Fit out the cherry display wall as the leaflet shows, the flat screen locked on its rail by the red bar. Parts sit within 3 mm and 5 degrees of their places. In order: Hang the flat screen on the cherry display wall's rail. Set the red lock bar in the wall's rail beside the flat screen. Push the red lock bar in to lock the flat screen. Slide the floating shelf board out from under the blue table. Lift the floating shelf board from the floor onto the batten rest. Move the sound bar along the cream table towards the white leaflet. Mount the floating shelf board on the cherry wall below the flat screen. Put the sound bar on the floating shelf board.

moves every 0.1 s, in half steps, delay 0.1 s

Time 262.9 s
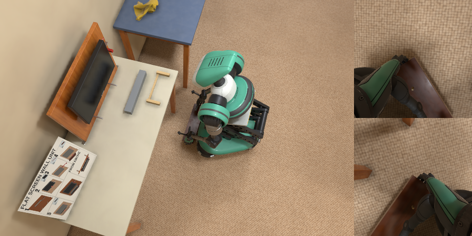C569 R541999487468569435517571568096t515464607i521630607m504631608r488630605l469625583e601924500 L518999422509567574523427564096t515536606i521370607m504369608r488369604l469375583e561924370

B502526502
Rr500499501 Li499504503
Ri499489506r499499501
R489496474
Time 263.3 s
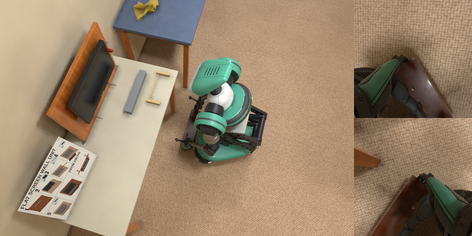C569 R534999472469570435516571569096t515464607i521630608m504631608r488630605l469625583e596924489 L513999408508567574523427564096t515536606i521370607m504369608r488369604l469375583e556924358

hold
Lm500523508
hold
hold
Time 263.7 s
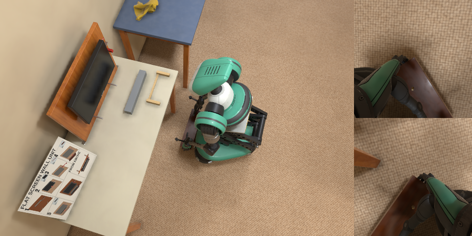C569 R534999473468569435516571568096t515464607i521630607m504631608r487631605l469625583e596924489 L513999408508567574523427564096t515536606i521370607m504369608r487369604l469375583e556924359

Ri500490505r500499500 Li500504503
hold
hold
R484490474m499478508 L502490530r500506504
R479486476 L498486529
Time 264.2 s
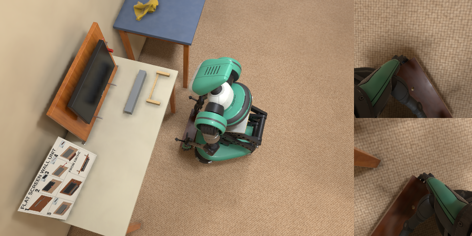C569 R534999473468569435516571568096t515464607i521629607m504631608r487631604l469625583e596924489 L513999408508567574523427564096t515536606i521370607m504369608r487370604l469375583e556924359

R471478478i500490506 L488478533e493500494
R464470478r501499501 L482472534e492500491
R463460481 L481460537e499496487
R467450479 L486450534m499523508
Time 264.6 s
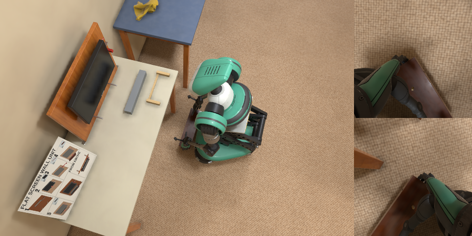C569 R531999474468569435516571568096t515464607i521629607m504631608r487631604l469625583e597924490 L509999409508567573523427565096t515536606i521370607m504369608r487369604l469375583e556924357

R477440477 L493438534r501506504
R484432474i501491506 L498432531i500504502
R487428475m499478509r500499501 L503426532
R487426475 L504426529r500506504
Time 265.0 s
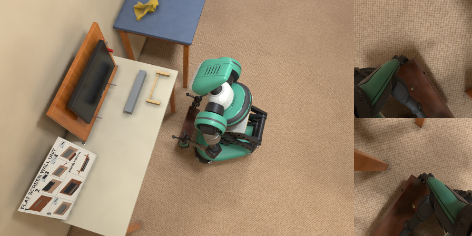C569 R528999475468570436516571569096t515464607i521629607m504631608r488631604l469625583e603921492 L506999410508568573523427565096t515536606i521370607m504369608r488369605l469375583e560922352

R489430474r499501500 L506430528
R489436474i500490507e523488514 L507436527m499524509e514488477
R491452474e516490513 L507452527i500505503m499525509r500502501
R491468474m500476508 L507468525r500501500
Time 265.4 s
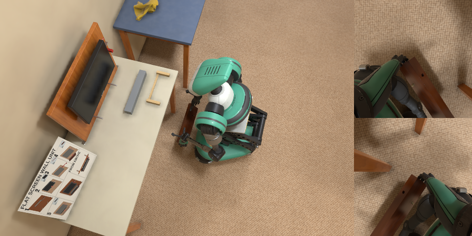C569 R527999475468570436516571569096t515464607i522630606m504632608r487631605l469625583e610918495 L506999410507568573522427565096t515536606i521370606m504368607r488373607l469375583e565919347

R491482475m500475509 L507482525r500501500
R493490475i499489507 Li500505504r500499500
Lm499526509r500499500
Lr500498499
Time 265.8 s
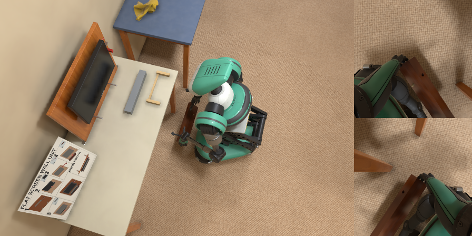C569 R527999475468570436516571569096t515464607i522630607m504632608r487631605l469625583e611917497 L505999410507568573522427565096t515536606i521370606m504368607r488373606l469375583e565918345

Rm499474508 L507494525i500506504
R491490474 L507490525m499527509r500498498
R489484474491500504500e500494485 L505484526r500498498e508494514
R489476474e500486476 L505476526e514484522
R491468474i499489506e499476472 L506468528i500507504m499528509e512476523
